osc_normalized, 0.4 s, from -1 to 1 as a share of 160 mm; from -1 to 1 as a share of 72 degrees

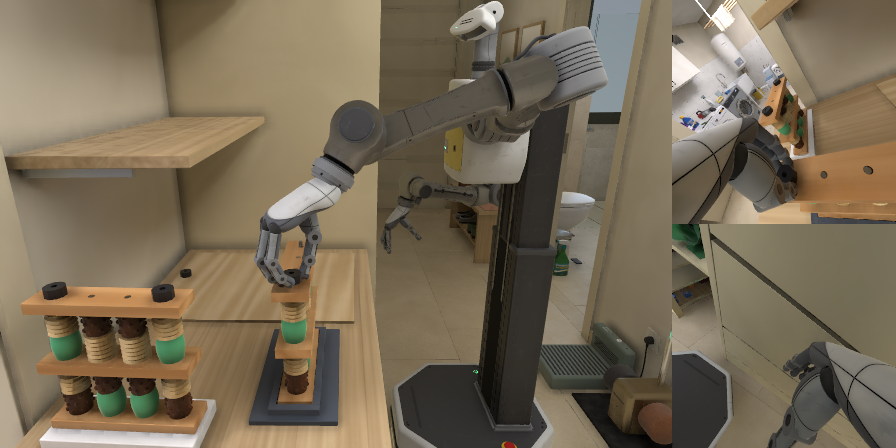R 222 -246 792, -38 0 -93, 93 2 -38, 104, tips 9 -10 133, 25 112 135, 7 113 135, -11 113 131. L 526 729 1116, -1 0 -100, -90 -43 1, 21, tips 16 -33 134, 25 -68 136, 7 -70 136, -12 -64 131. Base. Camera 446 1361 1400, 2 -95 -31, -100 -2 -1

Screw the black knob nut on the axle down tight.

[0.000, 0.000, 0.000, 0.000, 0.000, 0.000, -1.00, 0.000, 0.000, 0.000, 0.000, 0.000, 0.000, 0.000, 0.000, 0.000, 0.000, 0.000, 0.000, -0.001, 0.011, -0.001, 0.004, 0.005, -0.489, 0.89, 0.000, 0.000, 0.000, 0.000, 0.000, 0.000, 0.000, 0.000, 0.000, 0.000, 0.000, 0.000, 0.000, 0.000, 0.000]
